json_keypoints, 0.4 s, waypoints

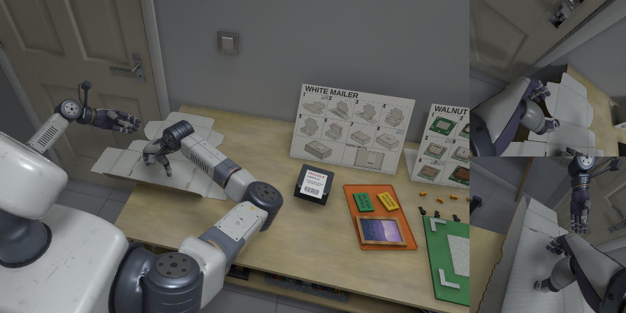R 562 49 16, 1 0 -100, 35 94 0, 76, tips 15 2 125, 21 93 126, 4 93 125, -12 95 121, -28 96 107. L 706 197 56, 5 -95 -31, -82 -21 53, 56, tips 15 -11 124, 21 -82 125, 4 -83 125, -13 -83 122, -28 -85 109. Base. Camera -140 -375 894, 67 15 -72, 24 -97 2
{"right": {"points": [560.5, 49.2, 136.1, 545.4, 3.8, 15.9, 578.9, 94.2, 16.3], "thumb": [15.1, 1.6, 124.6], "index": [20.7, 93.0, 125.7], "middle": [3.9, 92.9, 124.7], "ring": [-12.2, 95.1, 121.3], "little": [-28.0, 96.0, 106.6]}, "left": {"points": [699.9, 311.3, 93.3, 674.4, 189.2, 76.6, 736.7, 205.5, 36.0], "thumb": [15.1, -11.4, 124.4], "index": [21.5, -82.3, 125.2], "middle": [4.4, -82.8, 125.2], "ring": [-12.8, -83.5, 121.9], "little": [-27.9, -85.0, 109.4]}, "base": [0.0, 0.0, 0.000]}

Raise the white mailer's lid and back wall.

{"right": {"points": [560.2, 47.2, 124.4, 544.0, 0.4, 4.5, 578.1, 93.1, 4.4], "thumb": [15.1, 0.3, 124.5], "index": [21.4, 93.8, 125.7], "middle": [4.3, 93.1, 125.0], "ring": [-12.2, 95.2, 121.4], "little": [-28.0, 95.9, 106.7]}, "left": {"points": [710.0, 315.2, 80.8, 689.0, 191.4, 72.4, 748.9, 207.5, 28.6], "thumb": [15.2, -11.1, 124.4], "index": [21.5, -82.4, 125.2], "middle": [4.4, -82.9, 125.2], "ring": [-12.8, -83.3, 121.9]}}
